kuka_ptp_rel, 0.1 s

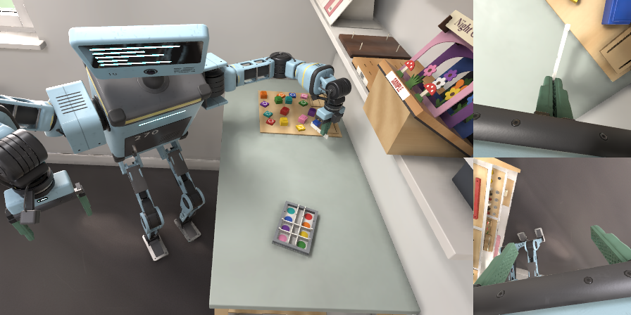R joints 12 130 34 98 128 -91 28, 466 -372 271, 0 0 -100, 0 -100 0, 110. L joints 128 91 -88 93 -90 97 -1, 408 606 86, 0 0 -100, 5 100 0, 2. Torso joints 320. Base. Camera 982 -276 856, -57 43 -70, 56 83 5

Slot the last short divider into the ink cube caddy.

L: PTP_REL {A1 -0.55, A2 -2.74, A3 0.41, A4 0.43, A5 0.12, A6 -0.09, A7 5.38}
L: GRIP(0.0)
